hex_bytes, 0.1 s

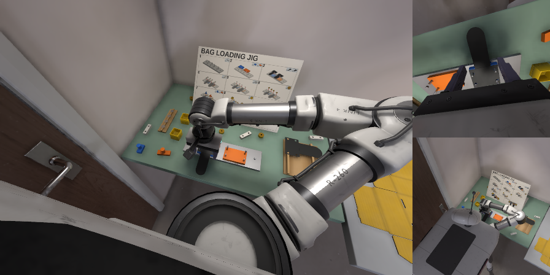R -6 505 295, 1 100 4, -96 0 29, 71. Base. Camera 1375, 0 81 59, 100 0 0

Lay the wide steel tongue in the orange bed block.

7D279A7B67FD7FE78E5AD800800800
